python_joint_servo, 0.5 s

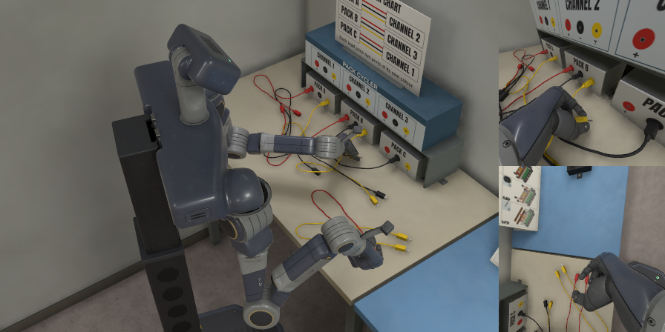R joints 63 12 -45 129 32 -105 107, 423 -210 1028, 52 73 -43, 18 -59 -78, 13, tips 16 27 124, 15 67 125, 7 43 74, -10 40 66, -22 39 59. L joints 41 31 -72 83 -18 -80 127, 585 258 880, 58 -9 -81, -15 -99 0, 3, tips 13 -34 125, 16 -57 127, 7 -45 63, -10 -43 57, -22 -42 51. Torso joints 644. Base. Camera -100 -1095 2266, 16 71 -69, 96 -28 -6
right.servo_j([1.108, 0.218, -0.786, 2.247, 0.559, -1.838, 1.862])
right.gripper.move(0.013)
right.move_thumb(0.016, 0.027, 0.124)
right.move_index(0.015, 0.067, 0.125)
right.move_middle(0.007, 0.043, 0.074)
right.move_ring(-0.010, 0.040, 0.066)
right.move_little(-0.022, 0.039, 0.059)
left.servo_j([0.723, 0.549, -1.264, 1.455, -0.318, -1.389, 2.214])
left.gripper.move(0.003)
left.move_thumb(0.013, -0.034, 0.125)
left.move_index(0.016, -0.057, 0.127)
left.move_middle(0.007, -0.045, 0.063)
left.move_ring(-0.010, -0.043, 0.057)
left.move_little(-0.022, -0.042, 0.051)
torso.move(0.644)
base.move(0.000, 0.000, 0.000)

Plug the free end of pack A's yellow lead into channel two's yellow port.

right.servo_j([1.107, 0.220, -0.787, 2.245, 0.558, -1.836, 1.864])
right.move_thumb(0.016, 0.028, 0.124)
right.move_index(0.015, 0.068, 0.125)
right.move_middle(0.007, 0.044, 0.074)
left.servo_j([0.721, 0.531, -1.268, 1.415, -0.341, -1.350, 2.239])
left.gripper.move(0.000)
left.move_thumb(0.016, -0.044, 0.122)
left.move_index(0.018, -0.046, 0.124)
left.move_middle(0.007, -0.044, 0.065)
left.move_ring(-0.010, -0.042, 0.058)
left.move_little(-0.021, -0.041, 0.053)
